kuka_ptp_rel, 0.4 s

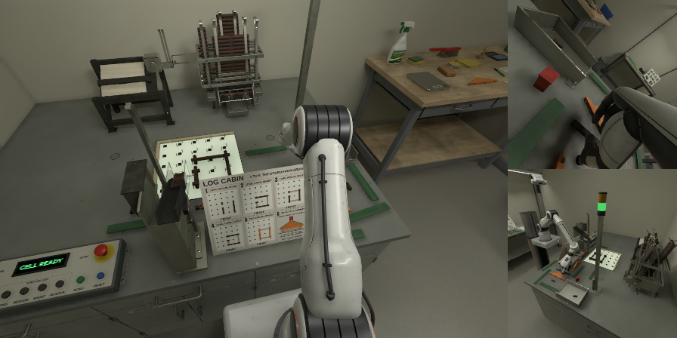R joints 13 51 84 -66 67 86, 631 -266 829, -20 0 -98, 0 -100 0, 13, tips 25 42 155, 24 91 157, 8 61 105, -14 57 94, -30 56 85. Torso joints 575. Base. Head -12 47. Camera 20 139 1642, 67 -14 -73, -21 -98 0

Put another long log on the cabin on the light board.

PTP_REL {A1 -0.03, A2 2.22, A3 -1.36, A4 -0.08, A5 -0.31, A6 1.11}
